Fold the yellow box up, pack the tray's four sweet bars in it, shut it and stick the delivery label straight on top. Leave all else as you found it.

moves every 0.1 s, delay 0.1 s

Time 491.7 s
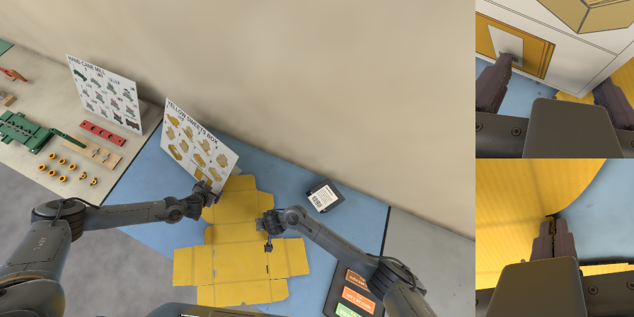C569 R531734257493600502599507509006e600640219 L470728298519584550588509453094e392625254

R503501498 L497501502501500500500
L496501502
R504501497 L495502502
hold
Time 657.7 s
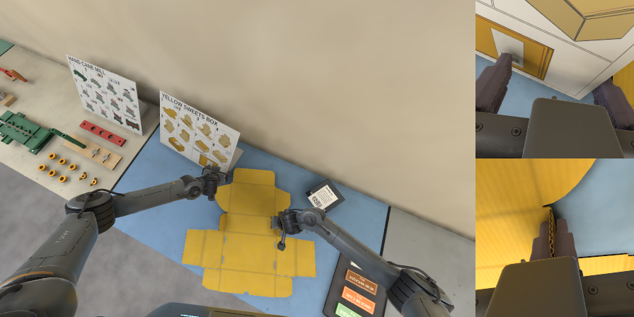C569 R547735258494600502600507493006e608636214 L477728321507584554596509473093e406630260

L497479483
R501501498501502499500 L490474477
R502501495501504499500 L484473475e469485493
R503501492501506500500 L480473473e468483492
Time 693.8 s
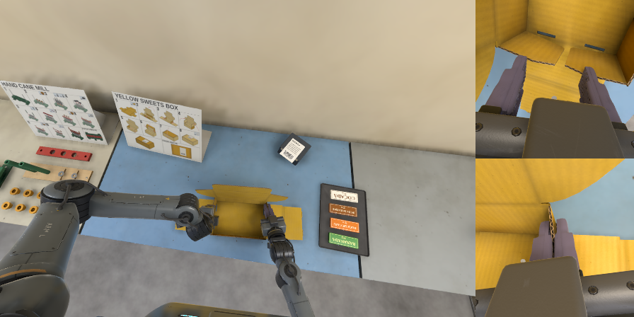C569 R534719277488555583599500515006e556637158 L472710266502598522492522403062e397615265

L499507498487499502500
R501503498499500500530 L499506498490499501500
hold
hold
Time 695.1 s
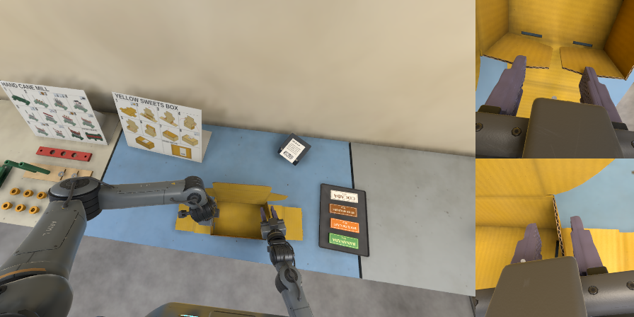C569 R533715272489560579599501514036e556636155 L472712266501600500493500400063e401616266

R518480478480507499500
R533490488477508499500
R543499494475509499500
R548504497475509499500e499516523
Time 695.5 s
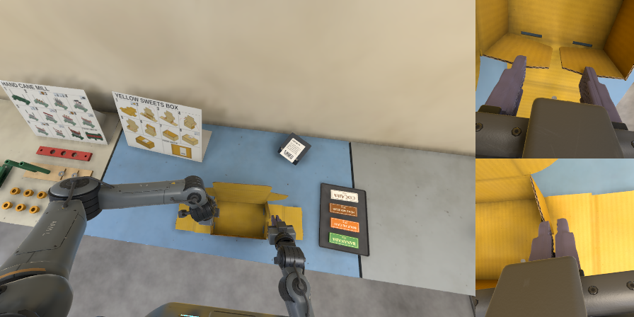C569 R540708263495579561600502504008e552629147 L472712266501600500493500400063e401616267

R549508496476507500500e498518528
R551514497482504501500e488516529
R553520497488502502500
R551524494491500503500
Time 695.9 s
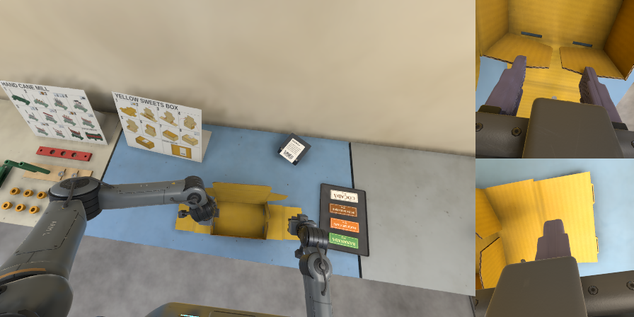C569 R564713262500595530600502493000e549636157 L472712266501600500493500400063e401616267

R546523493493500503500
R528514495495500502500
R509504498498500501500
hold
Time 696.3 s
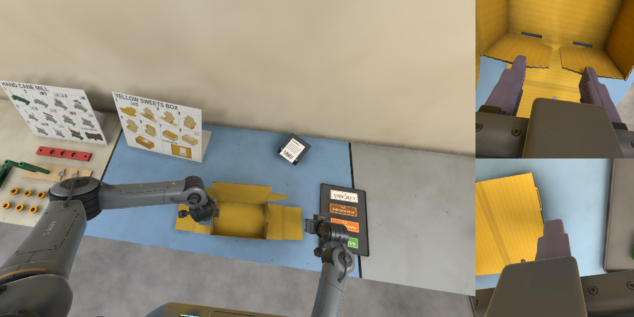C569 R580720260496598521600505493000e543641171 L472712266501600500493500400063e401616267

hold
R501500500
Re512501496
Re524501491
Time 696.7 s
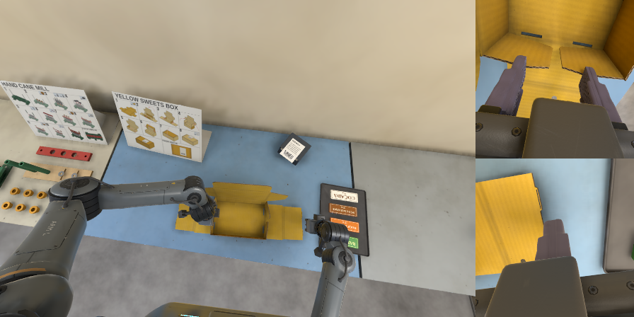C569 R580720260496598521600505493000e543641172 L472712266501600500493500400063e401616267

Re529500490
Re530500492
Re531499493
Re533498494
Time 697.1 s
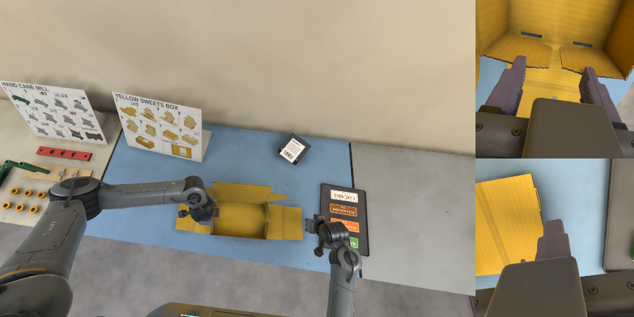C569 R580720260497598521600505493000e555642168 L472712266501600500493500400063e401616267

Re534497496
Re535496498
Re537494499
Re538492501
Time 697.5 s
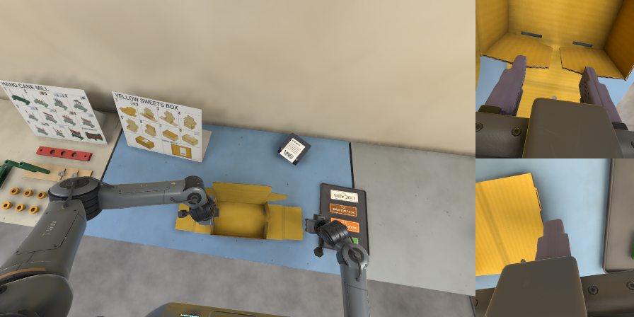C569 R580720260497598521600505493000e571640166 L472712266501600500493500400063e401616267

R500508499e535492504
R499521499500500502500e523496507
R498527498
R498523499500500502500 L499504499
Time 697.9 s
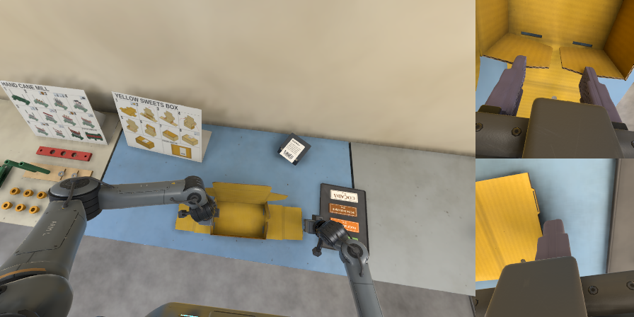C569 R579726260495598521600507493000e585637167 L472712266501600500493500400063e401616267

R496514500501500503500
R494505501502500504500
R493500501504500508500
R495497501508501514500
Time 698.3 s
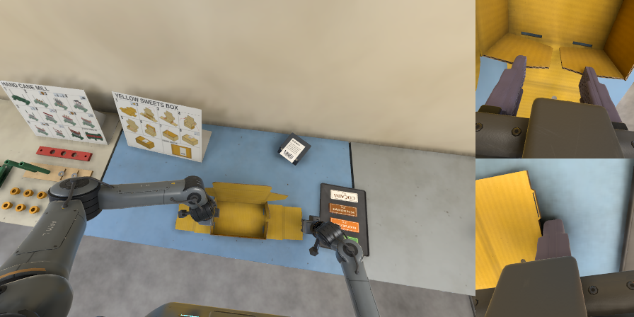C569 R577731260490597523599512493000e584638169 L472712266501600500493500400063e401616267

R496493501510502519500
R494491502509502521500
R491488502506502520500
R487483502503501516500
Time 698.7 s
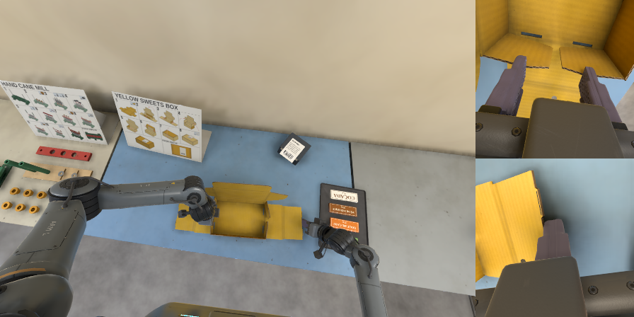C569 R575728261465586536591540494000e584638168 L472712266501600500493500400063e401616267

R482482501501500510500
R479484501
R477488501500500501500
R477491502
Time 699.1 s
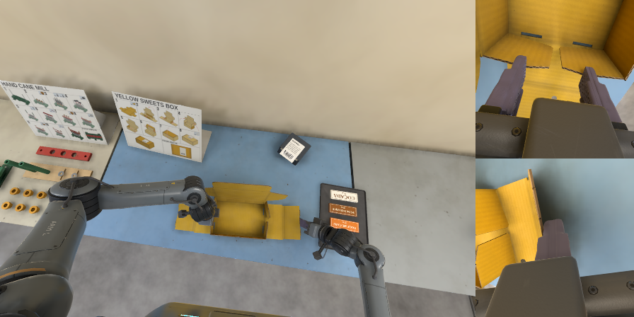C569 R569721261454581537586551494000e584638168 L472712266501600500493500400063e401616267

R479492502500500498500
R480489501500500496500
R481486501500500491500
R482483501499500484500
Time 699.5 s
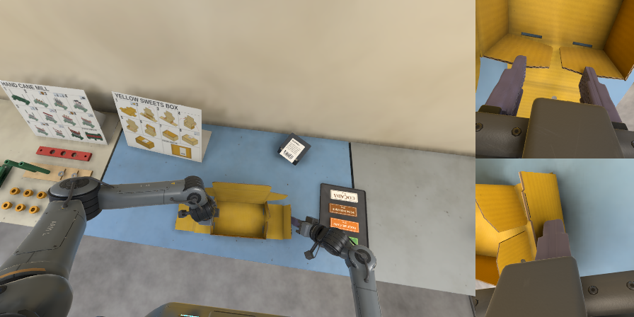C569 R559716262458583537588547494000e579638165 L472712266501600500493500400063e401616267

R481483502499500482500
R481486502499500483500
R481488503499500483520
R483490502499500484500e519497501
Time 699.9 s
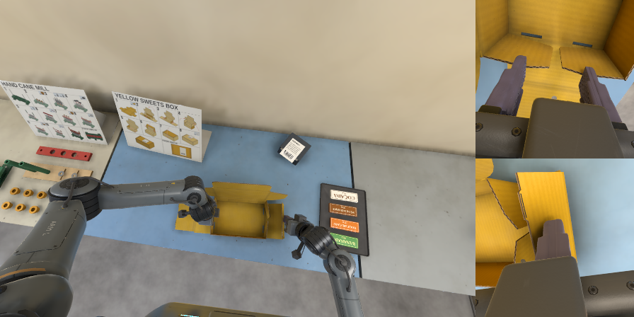C569 R551709263480591536597523494000e573637159 L472712266501600501493501400063e401616267

R485491501499500486500e542498516 L500504498
R487493501499500487500e553500535
R490495498499501489534e545502541
R491497497e524502530
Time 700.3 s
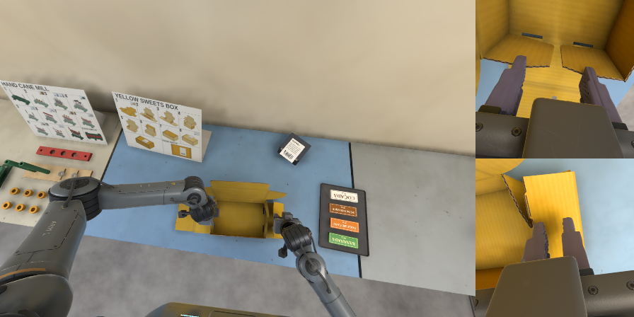C569 R544705264499594535600503494027e587636166 L472712266501600501493501400063e401616267

R487499498499500498531
R484500500
R481502501500500500500
R477504501
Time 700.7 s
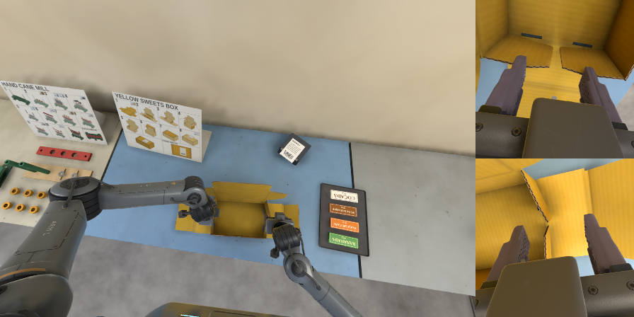C569 R538705264503594534600500493065e594637177 L472712266501600501493501400063e401616267

R477507501
R481512501
R487517500
R494521500
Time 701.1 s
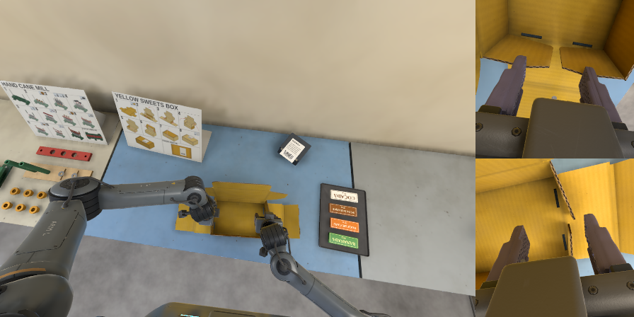C569 R529709264503594534600500493065e590641185 L472712266501600500493501400063e401616267

R503523499
R508523498
R509521498500500500475
R506518499
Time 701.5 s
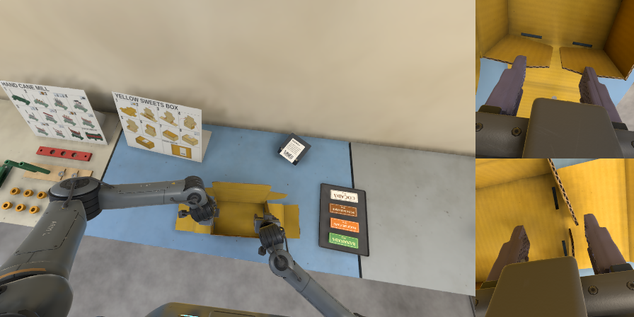C569 R531719264503594534600500493065e586642182 L472712266501600500493500400063e401616267

R503516499500500500460
R502515499
R501512499
R500507499
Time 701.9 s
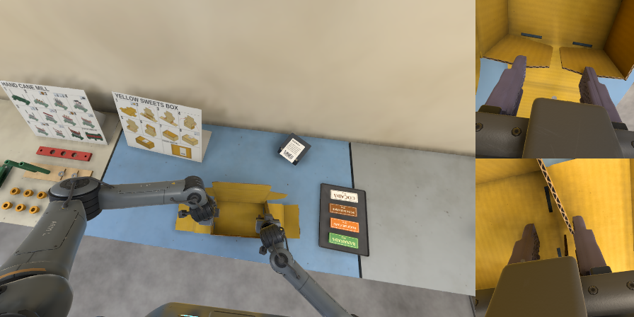C569 R532726264503594534600500493034e583642181 L472712266501600500493500400063e401616267

R500503500500500501484
hold
hold
hold
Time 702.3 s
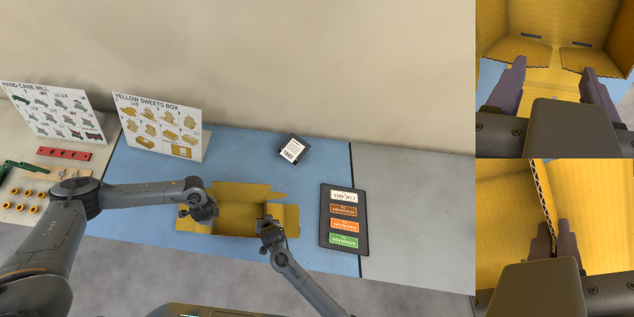C569 R532727264502594534600500493011e583642180 L472712266501600500493500400063e401616267

hold
hold
R500500501500500500519
hold
R500500500
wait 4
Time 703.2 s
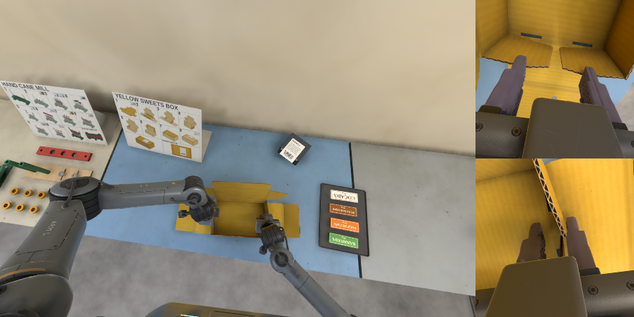C569 R532727264502594534600500493030e583642181 L472712266501600500493500400063e401616267

hold
R500491499
R500470500
R504456499499499500470
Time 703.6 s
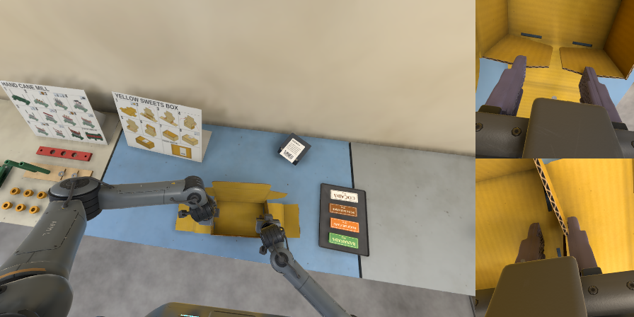C569 R532726264502594534600500493030e583642180 L472712266501600500493500400063e401616267

R514453498498500500500
R526463497497500500500e517490487
R537481497495500500500e496492468
R545495495494500500500
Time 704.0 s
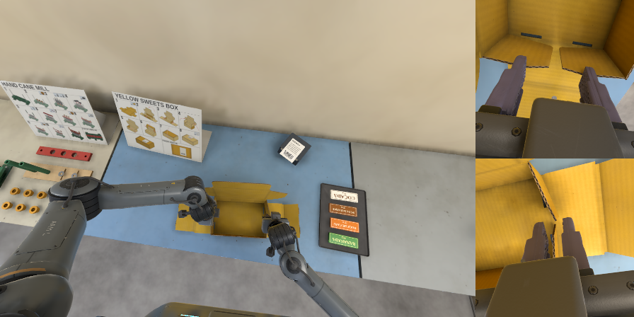C569 R538707263502595532600501493012e591638177 L472712266501600500493500400063e401616267

R549499493493500500500
R553499494493500500500
R556502494493500501500
R557508493493500501500
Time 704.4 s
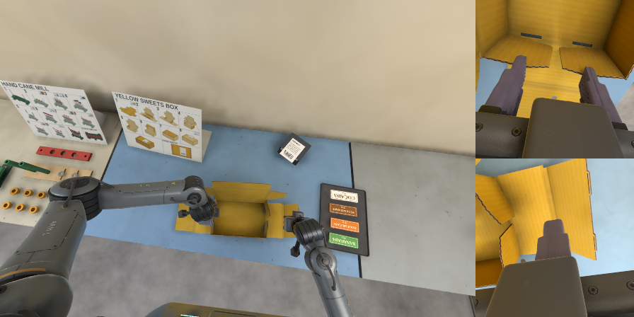C569 R559705262501597523600500494000e570638161 L472712266501600500493500400063e401616267

R546523495497501502500e463508524
R531541498503501503500e496506516
R518538500505500502500
R508517500
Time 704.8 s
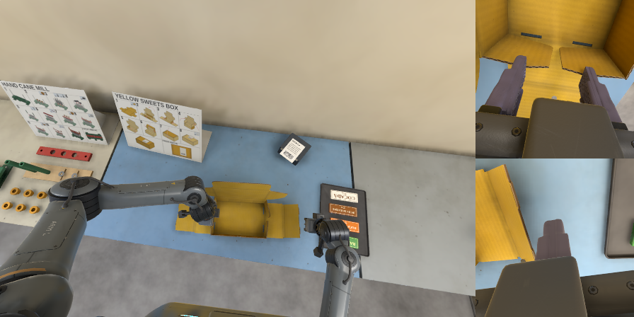C569 R578716259497598519600504493000e550641168 L472712266501600500493500400063e401616267

hold
hold
hold
hold
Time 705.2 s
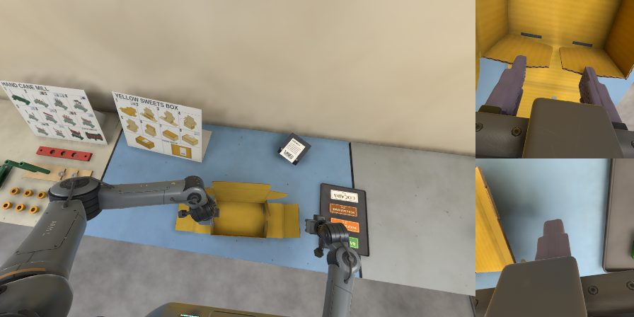C569 R580720259497598521600505493000e552642168 L472712266501600500493500400063e401616267

R498506505500499509500
R493511509501498519500e473513558
R486513509502498524500e494513562
R485514503501499526500e522511551
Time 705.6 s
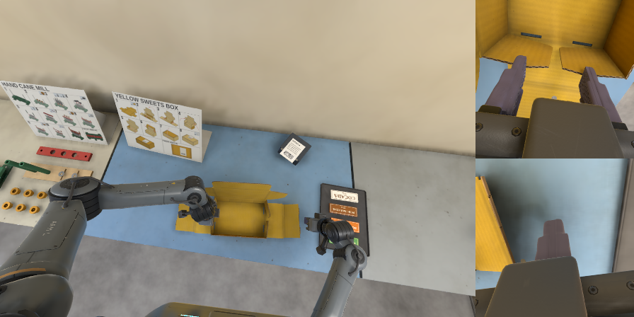C569 R578723262479595522597523495000e545644180 L472712266501600500493500400063e401616267

R483511503502500527500e546507531
R482508503503501527500e564502506
R483506500504502523500e556498495
R483504499505504517500e528498493
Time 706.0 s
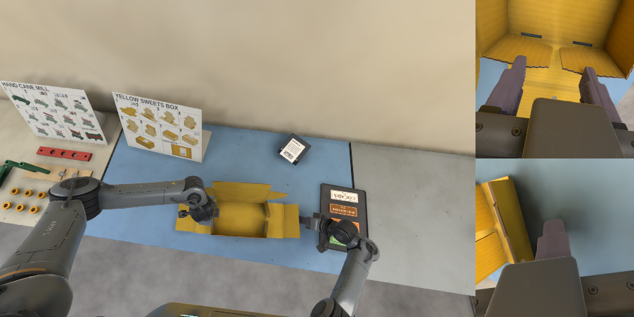C569 R570728263445579526582558496000e562647193 L472712266501600500493501400063e401616267

R480502501506505511500e505499490
R480501501506505505500e493499485
R483501501504504499500e489498481
R485500501502502496500e487498482
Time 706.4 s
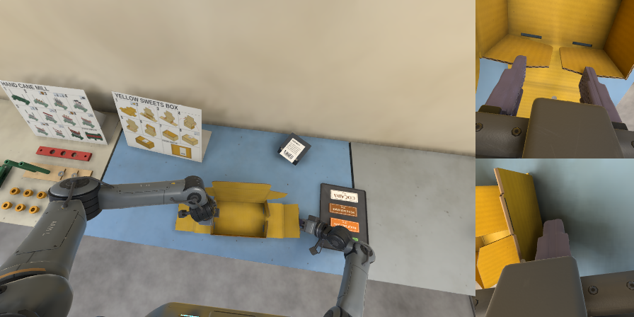C569 R562729264437569536573568497000e568647189 L472712266501600500493500400063e401616267

R489500501500500491500e483498483
R494500500499500486500
R494497500500500483500
R494491500500500482500
